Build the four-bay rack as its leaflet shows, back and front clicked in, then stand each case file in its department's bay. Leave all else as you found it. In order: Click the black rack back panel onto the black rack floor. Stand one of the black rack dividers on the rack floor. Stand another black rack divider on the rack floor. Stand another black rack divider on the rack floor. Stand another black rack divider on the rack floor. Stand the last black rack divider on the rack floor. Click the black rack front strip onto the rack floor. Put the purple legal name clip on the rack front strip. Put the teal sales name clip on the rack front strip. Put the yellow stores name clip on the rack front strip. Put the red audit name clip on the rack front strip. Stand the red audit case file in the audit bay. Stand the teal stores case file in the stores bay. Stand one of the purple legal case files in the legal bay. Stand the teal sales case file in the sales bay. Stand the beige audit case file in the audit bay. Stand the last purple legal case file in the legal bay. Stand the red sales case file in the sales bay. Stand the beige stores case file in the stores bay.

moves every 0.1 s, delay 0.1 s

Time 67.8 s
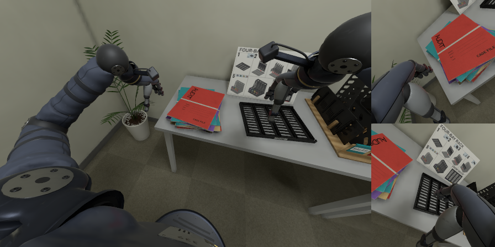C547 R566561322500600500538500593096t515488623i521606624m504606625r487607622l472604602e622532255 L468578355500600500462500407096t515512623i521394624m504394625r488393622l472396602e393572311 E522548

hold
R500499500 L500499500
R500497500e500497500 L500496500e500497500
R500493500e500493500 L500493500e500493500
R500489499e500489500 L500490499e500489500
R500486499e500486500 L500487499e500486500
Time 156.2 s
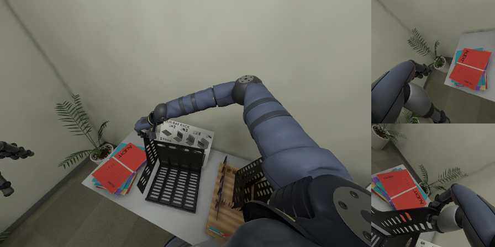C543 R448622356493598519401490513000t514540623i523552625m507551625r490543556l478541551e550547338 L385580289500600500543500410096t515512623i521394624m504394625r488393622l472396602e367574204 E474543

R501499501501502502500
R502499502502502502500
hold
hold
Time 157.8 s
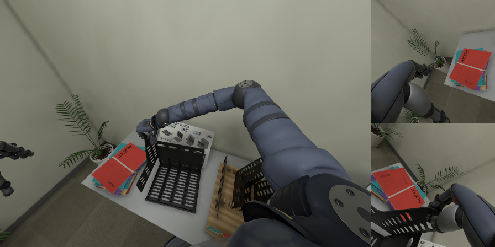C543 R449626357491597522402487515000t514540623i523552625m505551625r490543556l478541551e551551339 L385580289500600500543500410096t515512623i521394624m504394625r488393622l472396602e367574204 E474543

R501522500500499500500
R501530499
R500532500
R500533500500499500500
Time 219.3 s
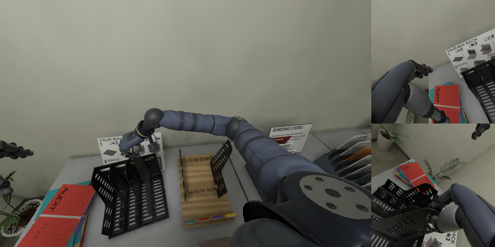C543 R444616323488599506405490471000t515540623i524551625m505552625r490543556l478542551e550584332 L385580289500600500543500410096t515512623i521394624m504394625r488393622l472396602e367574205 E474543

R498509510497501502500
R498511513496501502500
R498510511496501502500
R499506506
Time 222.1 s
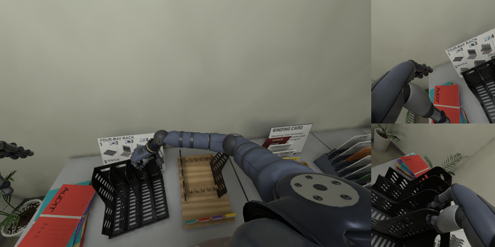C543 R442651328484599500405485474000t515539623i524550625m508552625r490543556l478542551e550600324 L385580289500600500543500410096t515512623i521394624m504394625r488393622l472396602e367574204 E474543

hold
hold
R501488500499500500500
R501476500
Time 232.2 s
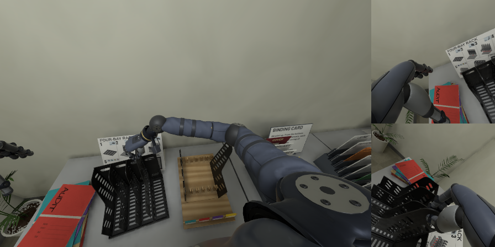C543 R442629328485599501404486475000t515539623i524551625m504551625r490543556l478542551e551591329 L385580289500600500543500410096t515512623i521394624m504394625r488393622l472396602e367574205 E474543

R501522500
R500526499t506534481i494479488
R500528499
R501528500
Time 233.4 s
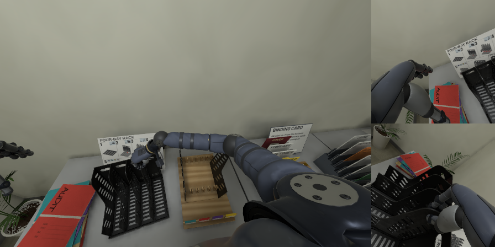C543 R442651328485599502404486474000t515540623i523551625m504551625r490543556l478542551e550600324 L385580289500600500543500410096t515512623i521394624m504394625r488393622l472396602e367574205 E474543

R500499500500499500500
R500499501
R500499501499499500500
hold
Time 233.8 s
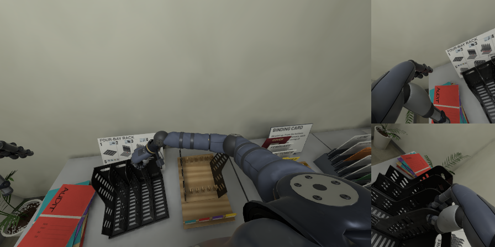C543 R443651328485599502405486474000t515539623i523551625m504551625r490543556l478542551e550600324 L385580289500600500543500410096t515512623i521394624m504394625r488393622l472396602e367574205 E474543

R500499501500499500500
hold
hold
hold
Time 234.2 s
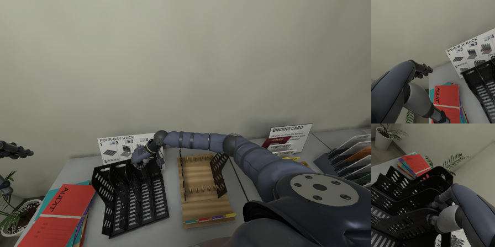C543 R443651328485599501405486472000t515539623i523551625m504551625r490543556l478542551e550600324 L385580289500600500543500410096t515512623i521394624m504394625r488393622l472396602e367574205 E474543

R500501500
R500503500
R500505500
R500506500
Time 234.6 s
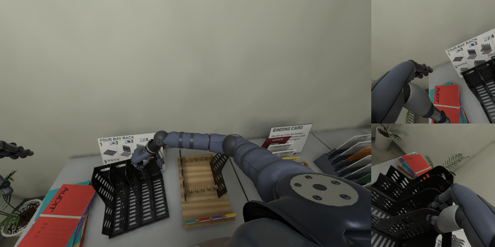C543 R442651329485599501405486472000t514539623i523551625m504551625r490543556l478542551e550600324 L385580289500600500543500410096t515512623i521394624m504394625r488393622l472396602e367574205 E474543

R500506500
R500506500
R500505501
R500505501
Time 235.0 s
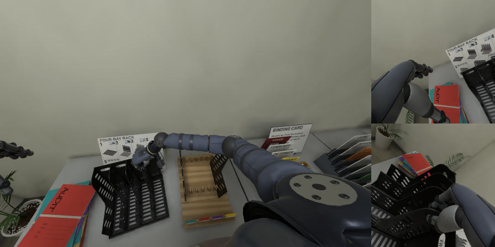C543 R442654328485599501405486472000t514539623i523551625m504551625r490543556l478542551e549601323 L385580289500600500543500410096t515512623i521394624m504394625r488393622l472396602e367574205 E474543

R500505501
R500504501
Re499497502
R500500500e500500500
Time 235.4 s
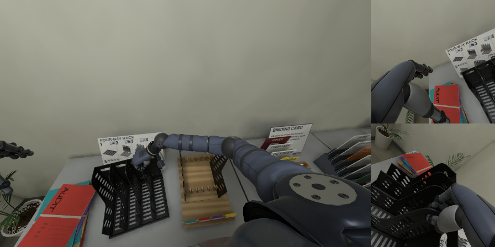C543 R442655329484599501405485472000t514540623i523551625m504551625r490543556l478542551e549602323 L385580289500600500543500410096t515512623i521394624m504394625r488393622l472396602e367574205 E474543

hold
hold
hold
hold
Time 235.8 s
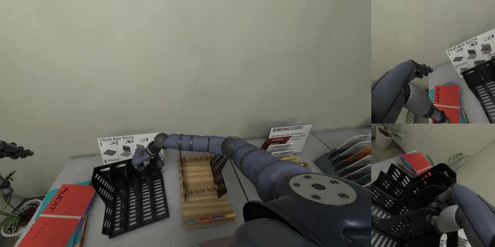C543 R442655329485599501405486472000t514539623i523551625m504551625r490543556l478542551e549602322 L385580289500600500543500410096t515512623i521394624m504394625r488393622l472396602e367574205 E474543

hold
Rt502521491i497486494m501490495
Rt500504499i500498499m500498499
Rt500499500i500501500m500501500
Rt500498500i500503500m499503500
Rt500497500i500503500m499503500
Rt500494500i500508500m499507500r500499501l500499501
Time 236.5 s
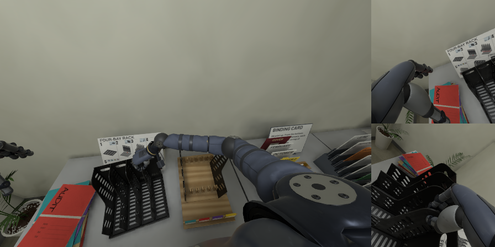C543 R442655329485599501405486472001t514537624i523553625m504553625r490543556l478542551e549602323 L385580289500600500543500410096t515512623i521394624m504394625r488393622l472396602e367574205 E474543

R500500500t501493500i500508500m501507500r500500503l501497503
Rt501496500m502506500r500499504l500499504
Rr500497504l500499503
Ri501501500m502502500r500498506l501500506
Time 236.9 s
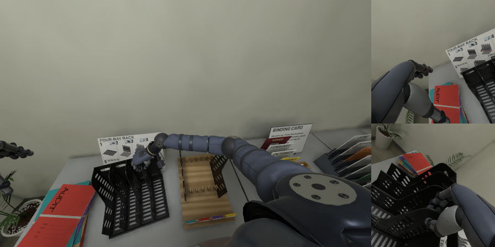C543 R442655329485599501405486472015t515531624i523561625m504561625r490542559l478540553e549602322 L385580289500600500543500410096t515512623i521394624m504394625r488393622l472396602e367574205 E474543

hold
Rr500500504
Rr500500502
hold
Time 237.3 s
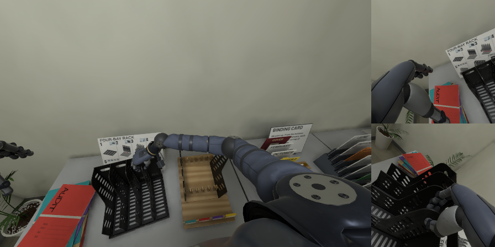C543 R442655329485599501405486472016t515531624i524562625m506563625r490540565l479539559e549602322 L385580289500600500543500410096t515512623i521394624m504394625r488393622l472396602e367574205 E474543

R500495500r500500501
R500484500
R501474501
R502468500
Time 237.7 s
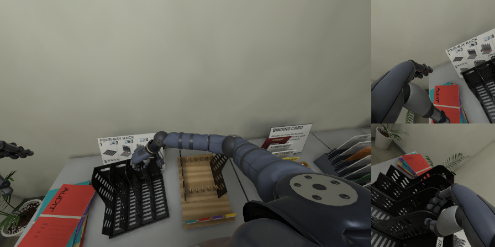C543 R442651329485599501405485472016t515531624i524562625m506563625r490540566l479540559e549601323 L385580289500600500543500410096t515512623i521394624m504394625r488393622l472396602e367574205 E474543

R508471500500498500500t500498500i500502500m500502500
R522481499500494500500
R536492499499490499500i500502500
R546497498499488500500
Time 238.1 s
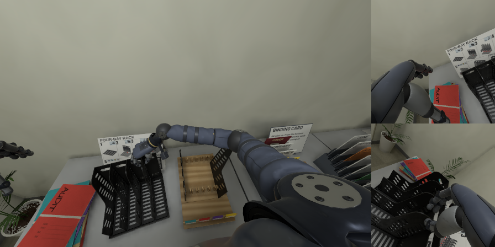C543 R449640328485599500407486467019t515529624i524563625m506564625r490540566l479540559e555596326 L385580289500600500543500410096t515512623i521394624m504394625r488393622l472396602e368574205 E474543

R550499498500487500500
R551499497500486500500
R546499497499487500500
R536500498499490499500e525491496
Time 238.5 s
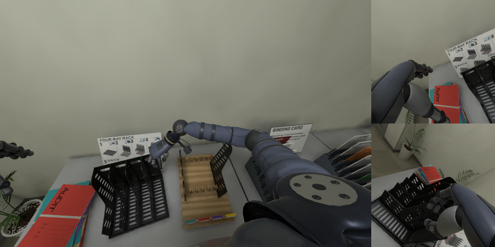C543 R470640327485599497415485449020t515529624i524564625m506564625r490540566l479540559e570594324 L385580289500600500543500410096t515512623i521394624m504394625r488393622l472396602e367574204 E474543

R524500499500493499500
R512500500
R503500500499499500500
hold
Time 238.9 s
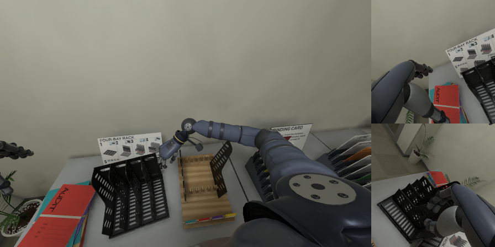C543 R479639327485599496420486442020t515529624i524564625m506564625r490540566l479540559e579591323 L385580289500600500543500410096t515512623i521394624m504394625r488393622l472396602e367574205 E474543

hold
B500500497
B500500484
B500500468
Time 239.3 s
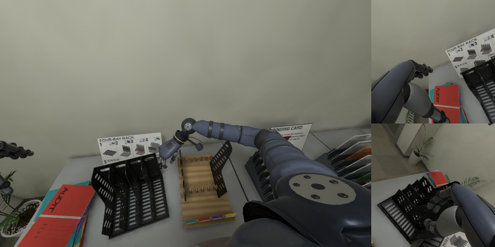C543 R479639327485599495420485442020t515529624i524564625m506565625r490540566l479540559e578591323 L385580289500600500543500410096t515512623i521394624m504394625r488393622l472396602e368574204 E474543

R502501501 L502500502 B500500459
B500500464
B500500479
R499499499
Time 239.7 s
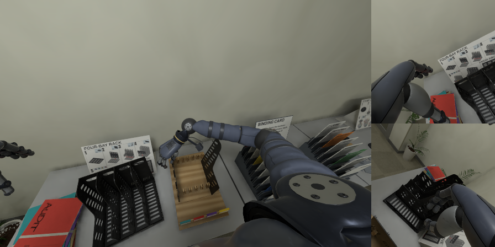C543 R479640326485599495420485442020t515529624i524564625m506565625r490540566l479540559e577591323 L385580289500600500543500410096t515512623i521394624m504394625r488393622l472396602e367574203 E474543

L497500496
hold
L499500499
hold
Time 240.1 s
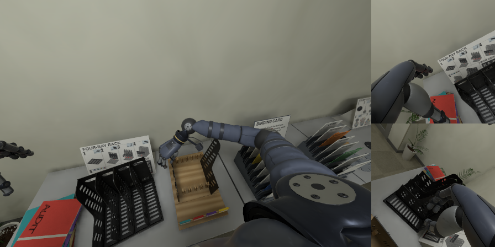C543 R479639327486599495420486442020t515529624i524564625m506565625r490540566l479540559e579591323 L385580289500600500543500410096t515512623i521394624m504394625r488393622l472396602e368574205 E474543

hold
hold
R499500499
hold
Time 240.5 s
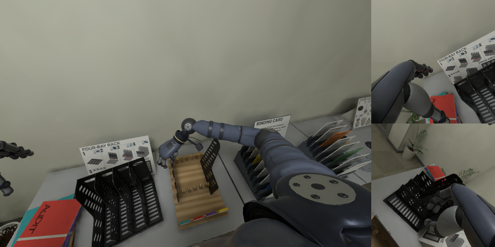C543 R479640327485599495420485442020t515529624i524564625m506565625r490540566l479540559e578591322 L385580289500600500543500410096t515512623i521394624m504394625r488393622l472396602e367574204 E474543

R500500500
R509500505500501501500
R521500511500503502500
R535500518500506504500
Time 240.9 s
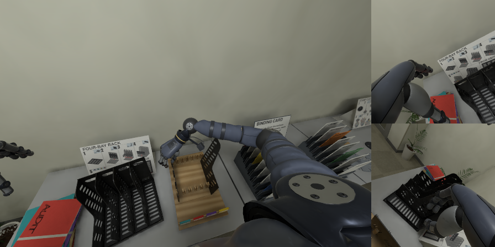C543 R482640328485599496419485443020t515529624i524564625m506565625r490540566l479540559e580591322 L385580289500600500543500410096t515512623i521394624m504394625r488393622l472396602e368574205 E474543

R546500524500508505500
R552501526500508505500
R554500528500509506500
R554500529500509506500e534481480
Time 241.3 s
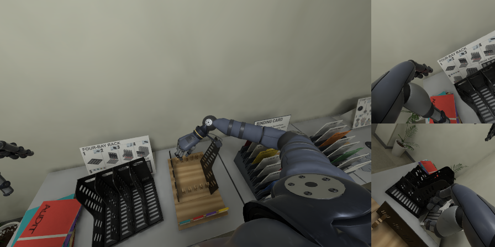C543 R501640338477597498414479453020t515529624i524564625m506565625r490540566l479540559e596587315 L385580289500600500543500410096t515512623i521394624m504394625r488393622l472396602e367574205 E474543

R552501528500508505500e528480483
R551501527501508505500
R552501527501509505500
R553501528501509505500
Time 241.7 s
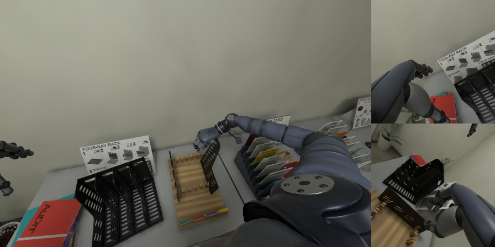C543 R525640351468595502411471464020t515529624i524564625m506565625r490540566l479540559e609578306 L385580289500600500543500410096t515512623i521394624m504394625r488393622l472396602e367574204 E474543

R554501528501509505500
R552501527501509505500
R548502525501508504500
R534508518501506503500
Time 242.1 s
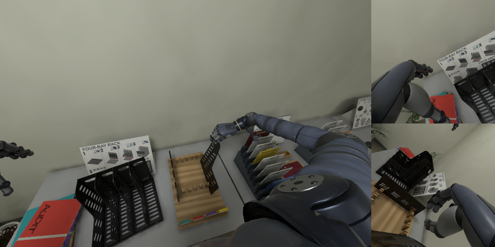C543 R547640363461592509410464476020t515529624i524564625m506565625r490540566l479540559e614574302 L385580289500600500543500410096t515512623i521394624m504394625r488393622l472396602e367574205 E474543

R518516510e495508503
R506515504500501500500
hold
hold
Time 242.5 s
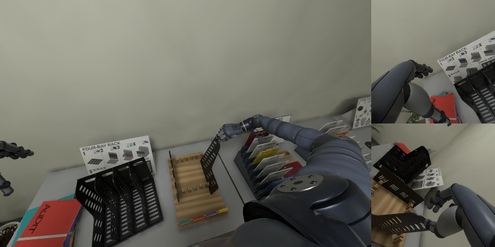C543 R555645367460591511410462480020t515529624i524564625m506565625r490540566l479540559e613577302 L385580289500600500543500410096t515512623i521394624m504394625r488393622l472396602e367574204 E474543

R500500499
hold
R499506500
R497513500
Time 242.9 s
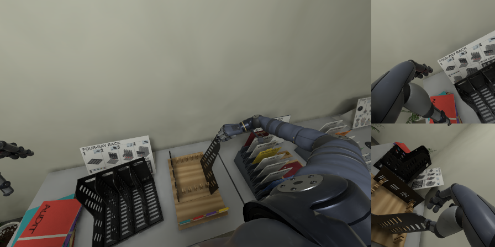C543 R555645367460591511409463480020t515529624i524564625m506565625r490540566l479540559e613577302 L385580289500600500543500410096t515512623i521394624m504394625r488393622l472396602e367574205 E474543

R495517499
R495517499
R495517499
R495517498
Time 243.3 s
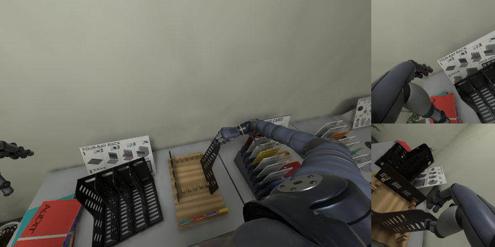C543 R553652367460591511409463480020t515529624i524564625m506565625r490540566l479540559e611582302 L385580289500600500543500410096t515512623i521394624m504394625r488393622l472396602e367574204 E474543

R497512498
R499504500501500500500
hold
Rt500501500i500498500m500499500
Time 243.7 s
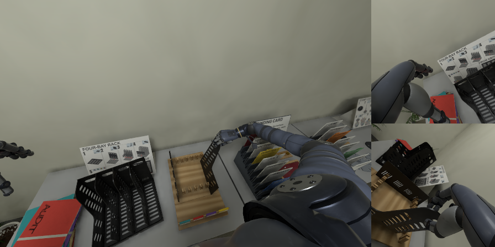C543 R552656366460591511410463480020t515529624i524564625m506565625r490540566l479540559e609585303 L385580289500600500543500410096t515512623i521394624m504394625r488393622l472396602e367574204 E474543

R500500499t500504500i500495500m500496500
hold
R500500500i500495500m500496500
Rt500503500i500495500m500496500
Ri500495500m500496500
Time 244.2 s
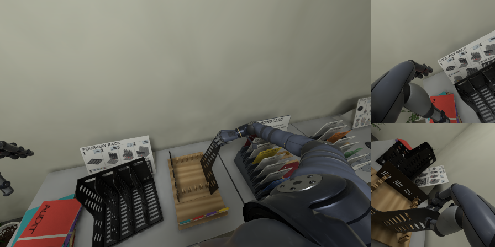C543 R552656366460591512410463480012t515533624i524559625m506561625r490540566l479540559e609585303 L385580289500600500543500410096t515512623i521394624m504394625r488393622l472396602e367574205 E474543

Rt500503500i500495500m500495500
Rt500503500i500494500m500495500
Rt500503500m500495500
Rt500503500m500495500
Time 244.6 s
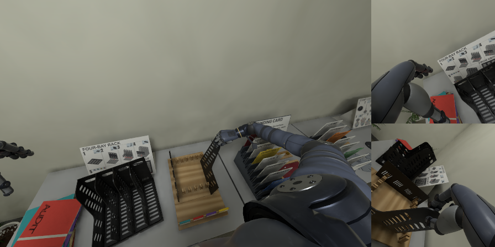C543 R552657366460591511410463480004t515536624i524553626m506555625r490540566l479540559e609585303 L385580289500600500543500410096t515512623i521394624m504394625r488393622l472396602e367574205 E474543

Rt500501500i499497499m500498500
Rt501515494i497490496m499494496r500500498l500500499
Rt503529487i495484493m499488492r500500497l500500497
Rt505536480i494481490m498484489
Rt505534481i494481490r500500497
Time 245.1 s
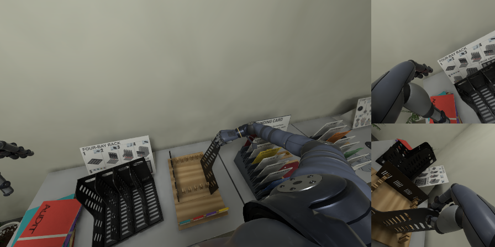C543 R552657366460591511410463480000t515538624i524551626m507551624r490540564l479540558e609585303 L385580289500600500543500410096t515512623i521394624m504394625r488393622l472396602e367574205 E474543

Rt505535481i493480490m496485491r500500497l501501498
Rm497484491l501501498
Rr500500497l500501498
hold
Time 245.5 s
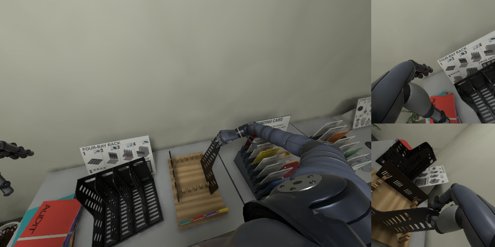C543 R552657366460591511410463480000t516539623i525550626m507551624r490540561l479540555e609585303 L385580289500600500543500410096t515512623i521394624m504394625r488393622l472396602e367574205 E474543

Rr500501497l500500498
hold
Rr500501498l500501498
R502492500
R505481501
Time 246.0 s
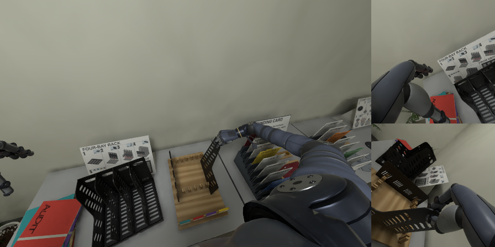C543 R552656366460591511410463480000t516539623i525550626m506550624r490541557l478541552e609585303 L385580289500600500543500410096t515512623i521394624m504394625r488393622l472396602e367574205 E474543

R506473502r500501499l500500499
R506471501
R502472499
R494475497499500500500r499501499e507482500
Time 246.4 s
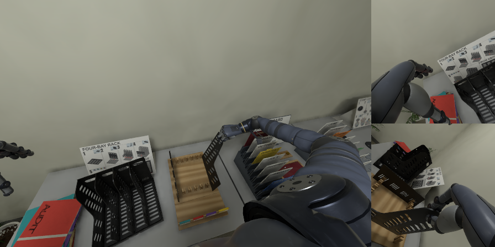C543 R554645367460591512409463480000t516539623i525550626m506550624r490542556l478541551e613579301 L385580289500600500543500410096t515512623i521394624m504394625r488393622l472396602e367574205 E474543

R483480492499498499500
R474483487500496498500
R465485481500493496500
R458484477501492496500
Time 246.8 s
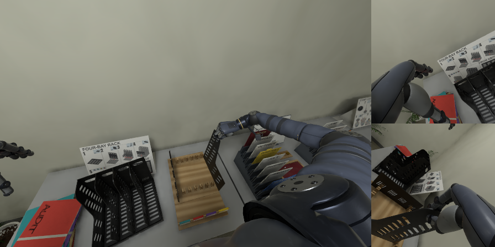C543 R546637363462592510409465476000t515539623i525549625m506551625r490542556l478541551e615572301 L385580289500600500543500410096t515512623i521394624m504394625r488393622l472396602e367574204 E474543

R454483475502491496500
R454482474502491495500
R455482475501492495500
R455483474501491496500e487507514
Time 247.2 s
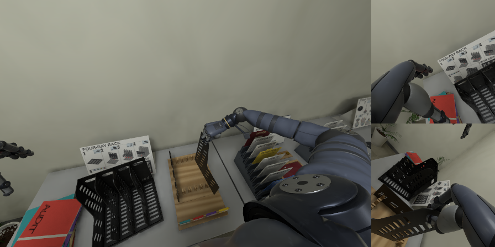C543 R526630352468595508411473463000t515539623i525549625m506551625r489542556l478541551e614572303 L385580289500600500543500410096t515512623i521394624m504394625r488393622l472396602e367574205 E474543

R455483474502491496500e483508517
R454483475502491496500e479511519
R454483475502491496500
R454482474502491496500
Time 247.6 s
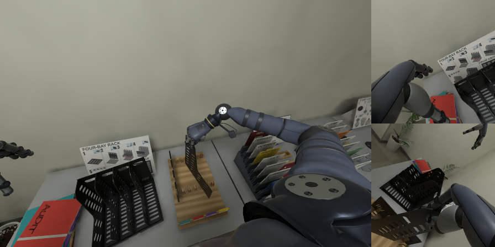C543 R506622341474596506415480451000t515539623i525549625m506551625r489542556l478541551e606576311 L385580289500600500543500410096t515512623i521394624m504394625r488393622l472396602e367574205 E474543

R455482474502492496500
R455483475503492496500
R455487478502495497500
R455491484501500498500
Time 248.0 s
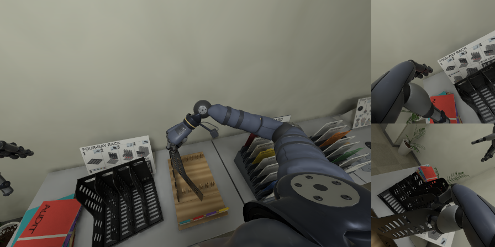C543 R486615330479597507421487440000t515539623i525549625m506551625r489542556l478541551e590582321 L385580289500600500543500410096t515512623i521394624m504394625r488393622l472396602e367574205 E474543

R455495490501506498500
R454498494501511499500e463503513
R454500496501513500500
R454502496500512500500
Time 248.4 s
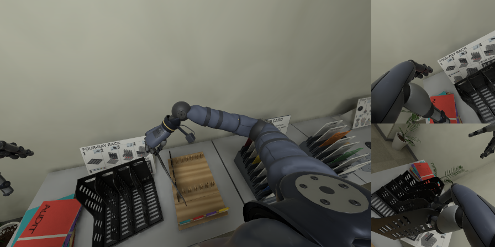C543 R466614326483598511415491449000t515539623i525549625m506551625r489542556l478541551e572584329 L385580289500600500543500410096t515512623i521394624m504394625r488393622l472396602e367574205 E474543

R460505495500509501500
R470508493501506501500
R483506494
R494502497
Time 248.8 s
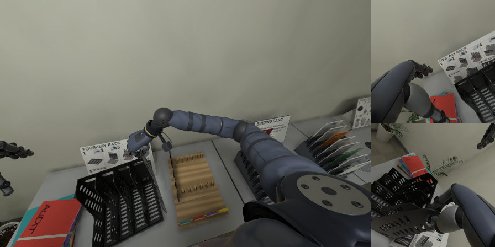C543 R450616324484598513409491459000t515539623i525549625m506551625r489542556l478541551e557587331 L385580289500600500543500410096t515512623i521394624m504394625r488393622l472396602e368574205 E474543

R501500500500500500500
hold
hold
hold
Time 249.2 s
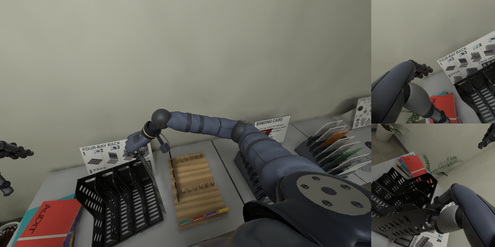C543 R450617324484598513409491459000t515539623i525549625m506551625r489542556l478541551e555587331 L385580289500600500543500410096t515512623i521394624m504394625r488393622l472396602e367574204 E474543

E503501
E521506
R500499500 E550515
E584525
